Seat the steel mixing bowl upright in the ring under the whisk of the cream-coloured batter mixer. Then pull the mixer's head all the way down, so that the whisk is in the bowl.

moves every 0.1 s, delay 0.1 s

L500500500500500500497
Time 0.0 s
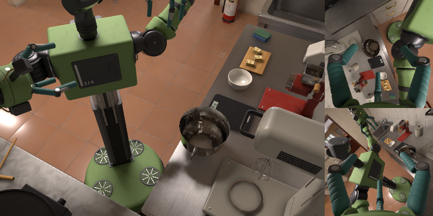C553 R439616368568529568570505428102e364654352 L501629433487594467409501540102e534624496

L504504501
L510509501501500501493
L520519503501500502500
L530528504501499502497
L538537503501498503500
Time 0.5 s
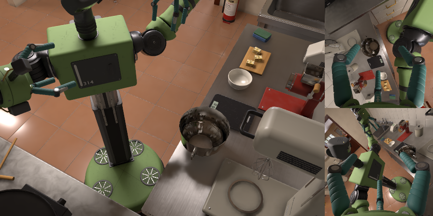C553 R439616368568529568570504428102e364654352 L507635434485594468408499540091e541631495

L542541501501497503496e538555486
L538540499501497503500e532555486
L530534498500497502500e520545490
L523529497500497501500e507534503
L521529497499496500496e491524523
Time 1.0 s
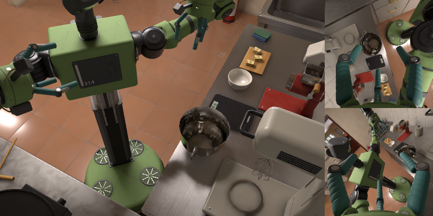C553 R440616367568529568570505428102e364654352 L524652434481593467407494536087e554654490

L525536496498495501500e474517542
L530543495497494502496e464513550
L533548494495492502500e463514544
L534550492494491502497
L532551490493490502500
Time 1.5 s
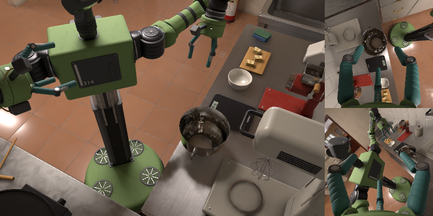C553 R439616368568529568570504428102e364654352 L537672431482590460404492527076e541662509

L531552489493490502496
L529552490492489501500
L528553492491489501497
L528553493490488501500e479521513
L528554494489487501497e480523510
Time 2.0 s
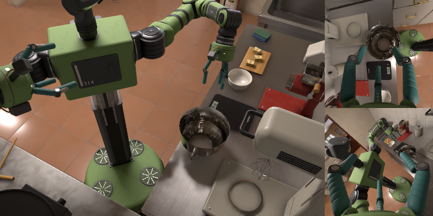C553 R439616368568529568570504429102e364654352 L550697426486583446401491512069e531671517

L527554494489486501500e481524508
L526554495489486501497
L525554497488486502500
L524553499488487502500e485519504
L521546500490488501500e491508503
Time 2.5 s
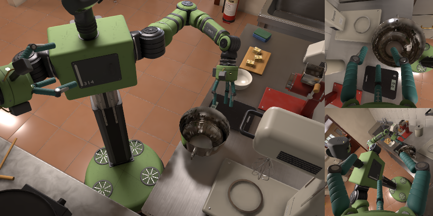C553 R439616368568529568570505428102e364654352 L561722423495571430401488494062e523682520

L518537502492490500500e496497503
L512524503495493500500e499494502
L507513502497496500497e501494501
hold
hold
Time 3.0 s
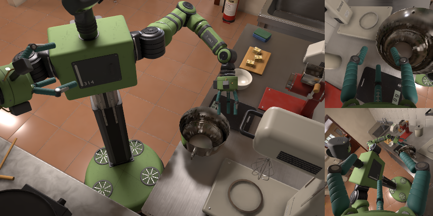C553 R439616368568529568570504429102e364654352 L566733423502565424402486486062e523681520

L501500501
hold
hold
hold
hold
L500505496e506494498
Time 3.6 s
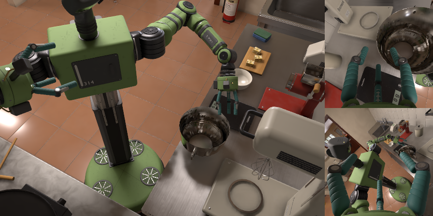C553 R439616368568529568570504429102e364654352 L566733423502565424402486486059e523681520

L500510490500500500494e514490494
L500519482
L501524476500500500491
L501525475
L501522477500500500497
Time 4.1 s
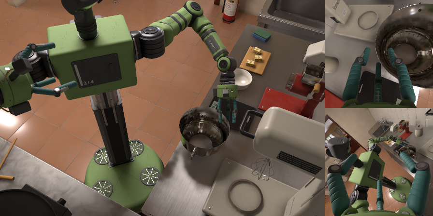C553 R439616368568529568570505428102e364654352 L566741415502565424402486486048e532680515

L501517483
L500512488
L500507494
hold
hold
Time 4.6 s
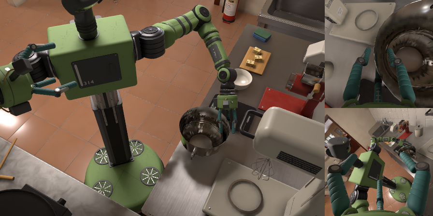C553 R439616368568529568570504428102e364654352 L567746409502565424402486486045e538680510

L500500500500500500460
L500500500500500500460
L500500500500500500460
L500500500500500500469
hold
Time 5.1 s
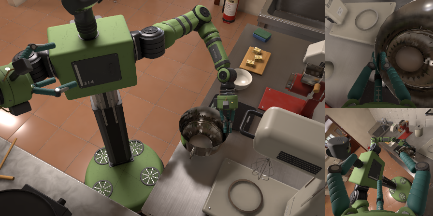C553 R439616368568529568570505429102e364654352 L567747410502565424402487486008e538680510

hold
L499497499
L499491499
L500483500
L500474500e495491507
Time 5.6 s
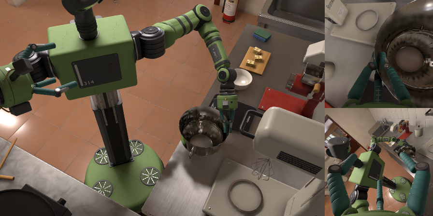C553 R440616368567529568570505429102e364654352 L567744409503565424402488486008e538679511

L499467501e494492506
L498469500e494493506
L499476500e496494504
L499487500e498499501
hold
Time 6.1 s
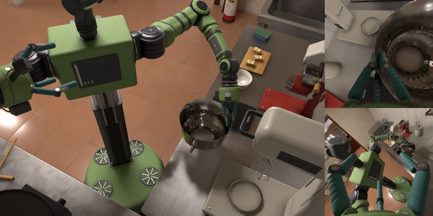C553 R439616368567529568570504429102e364654352 L567733410503565424402487486008e536675513

hold
hold
hold
L499498500500499502500
hold
L502499496500498503500
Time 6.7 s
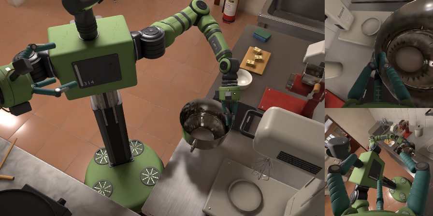C553 R439616368568529568570505429102e364654352 L567733409503565424402487485008e536675513

L507499490500496502500
L515499479500491502500e522489482
L522499467500487502500e529494473
L527499456500483503500e533507464
L531498450500481503500e533516458
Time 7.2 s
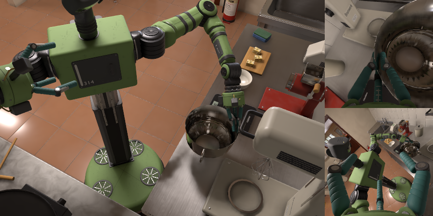C553 R439616368568529568570504428102e364654352 L575733398514565426406486470008e546673504

L534498449500479502500
L535496449500479501500
L536496450500479501500e534485436
L536496451500480502500e531476431
L532499454500481502500e522478432
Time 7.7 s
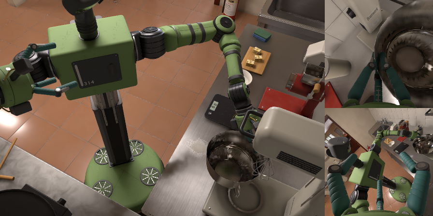C553 R440616368568529568570505428102e364654352 L592733375538566435421487440008e561672477

L527502460500483502500e513486440
L520506471499488501500e506493455
L511509486499494501500e502498474
L504511497e500502489
L501510503
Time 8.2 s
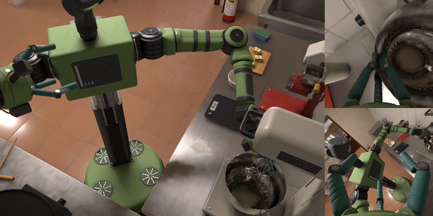C553 R440616367568529568570505429102e364654352 L600737362548567443432487427008e565669458

L500509502
L499509501
L499507500
hold
L498501501499500502500
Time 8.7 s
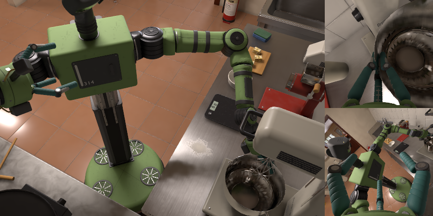C553 R440616367568529568570505428102e364654352 L600741363549566443433487427008e565670456

L497500501
hold
hold
L497500499500501500537
hold
hold
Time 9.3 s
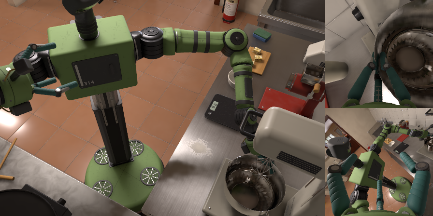C553 R440616368568529568570505429102e364654352 L600740363549566443433487427011e565670456

L499502501
L501502501500500500500
hold
L498497504
L494490508
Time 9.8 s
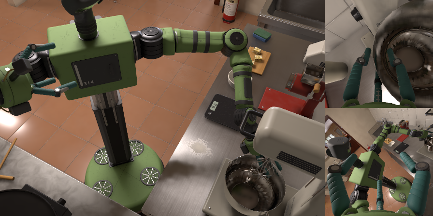C553 R439616368568529568570505429102e364654352 L600741363549566443432487427045e565670457

L487480515
L481470523
L476463530502501499500
L473461536504503499500
L473459537506505498500
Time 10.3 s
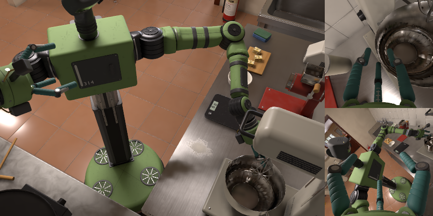C553 R439616368567529568570505429102e364654352 L592729372549566443432488428045e562670473

L474455534507506497500
L477450527507507496500
L479446520507507495500e491506518
L480444514506506495500
L480442508506505495500
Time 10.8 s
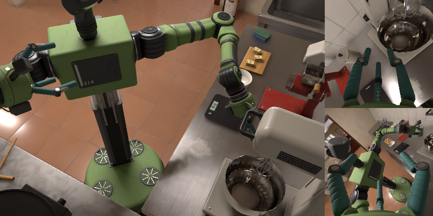C553 R439616368567529568570505429102e364654352 L581706386547569445425499434045e557673487

L480442503505505495500
L479441497504505494500
L477442492503505493500
L474443488503504493500
L471445484503504493500
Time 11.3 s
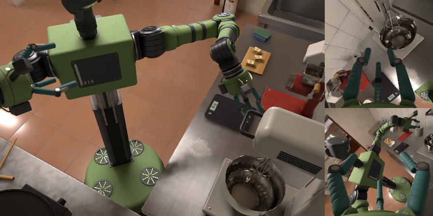C553 R439616368568529568570505429102e364654352 L571680386549568446420511441045e561667477

L468449480502503493500
L465454476501503493500
L461459473501503492500
L461466473500503492500
L465474476500502493500
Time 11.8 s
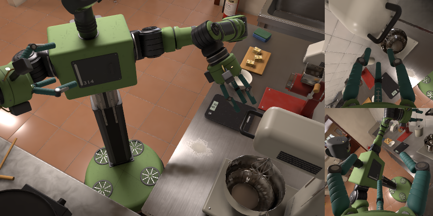C553 R439616368568529568570505428102e364654352 L555657376554563445419522446045e563652453

L474483482e492478469
L485491490500500498500
L494497496500500499500
L499499499
hold
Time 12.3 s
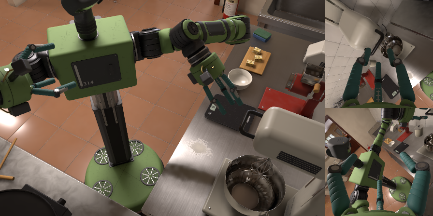C553 R439616368568529568570504429102e364654352 L546651370557560444420526446045e561645444

hold
hold
L504505496
L510510492
L516516487
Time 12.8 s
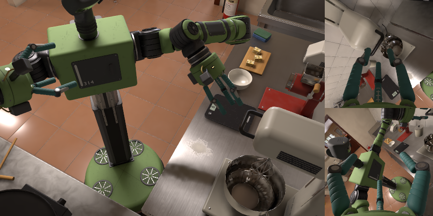C553 R439616368568529568570504429102e364654352 L546652369557560444420526446045e561647444

L520518484500500500497
L518518484
L515515487
L511512489
L509509492
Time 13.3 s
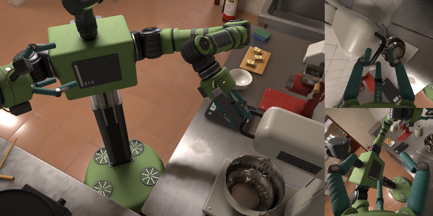C553 R440616368568529568570505428102e364654352 L554660362557560444420526446042e562651445

L505506495
hold
hold
L500500500500500500460
L500500500500500500460
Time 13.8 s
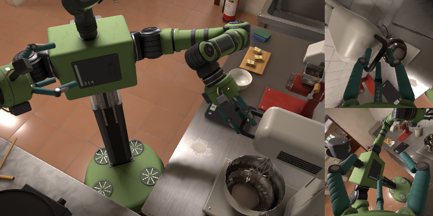C553 R439616368568529568570505428102e364654352 L556662360557560444420526446042e563652445

L500500500500500500460
hold
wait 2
L500502500
L500507500
L499515500
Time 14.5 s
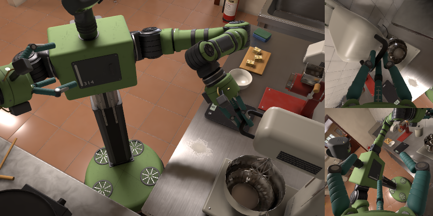C553 R439616368568529568570504429102e364654352 L556662360557560444420527447019e563652445

L499527500500500500500
L499536500
L499541500
L499543500
L499544500
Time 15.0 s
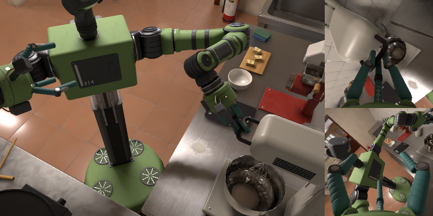C553 R439616368568529568570504429102e364654352 L556674360557559443420527446019e564657447

L499545500e502510506
L499545500
L499545500
L499544500
L499544500
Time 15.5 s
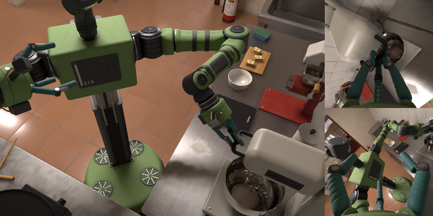C553 R439616368568529568570504428102e364654352 L556692360558559443420527447019e564663449

L499539500
L499533500
L499526500
L499522500
L499519500
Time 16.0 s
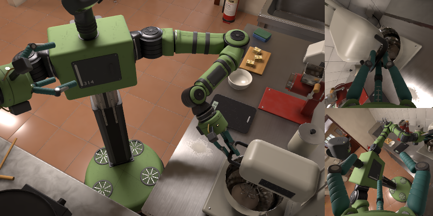C553 R439616368568529568570504428102e364654352 L556706360558559443420527447019e565666449

L499517500
L499513500
hold
hold
hold
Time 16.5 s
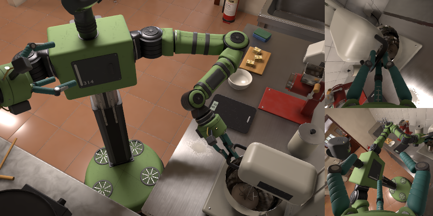C553 R439616368568529568570504429102e364654352 L556709360558558443420527446019e565667448

L499510500502500502529
hold
hold
hold
L500499501
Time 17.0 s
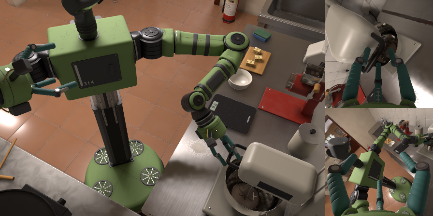C553 R440616367568529568570505429102e364654352 L556712360557561444419527447048e564668448

L495494505
L491488510
L484480515
L481476518
L482478517
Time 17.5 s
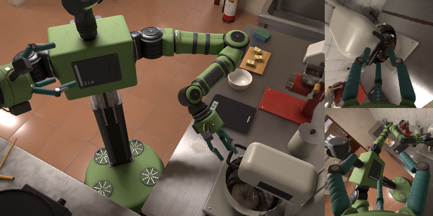C553 R439616368567529568570505429102e364654352 L551705365557560444419526447048e565666450

L487484513
L493491508
hold
hold
hold
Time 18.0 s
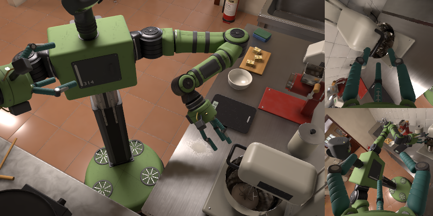C553 R439616368568529568570505429102e364654352 L548701369557560444419526447048e565665450

hold
L496495503501500502506
L492490506504500504517
L486482512507500507500
L483479516509500509510e498484497
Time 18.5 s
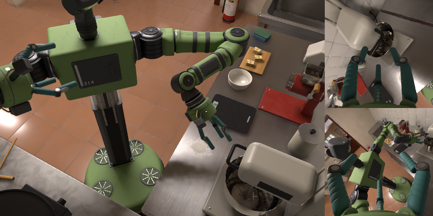C553 R439616368568529568570505429102e364654352 L545698371554565447418525448065e564663450

L483480516508500508500
L487485513506500506500
L493493508504500504500
hold
hold
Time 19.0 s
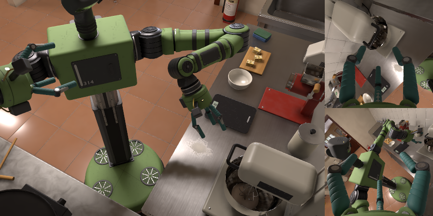C553 R439616368568529568570504429102e364654352 L540692376547574453416522450070e564659450

hold
hold
hold
hold
hold
hold
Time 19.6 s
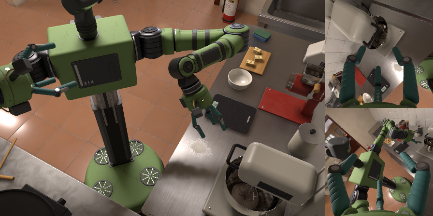C553 R439616368568529568570504429102e364654352 L540692376547574453416522450071e564659450

hold
hold
hold
hold
hold
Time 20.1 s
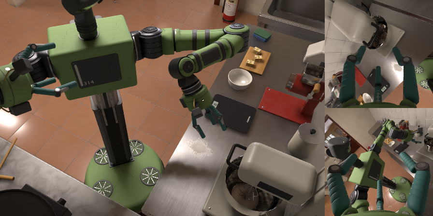C553 R439616368568529568570504429102e364654352 L540692376547574453416522450071e564659450

hold
hold
hold
hold
hold
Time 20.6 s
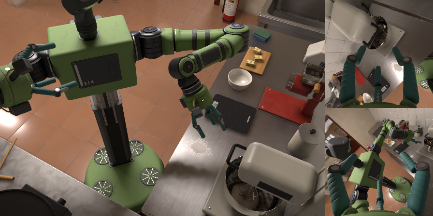C553 R439616368568529568570504429102e364654352 L540692376547574453416522450071e564659450

done
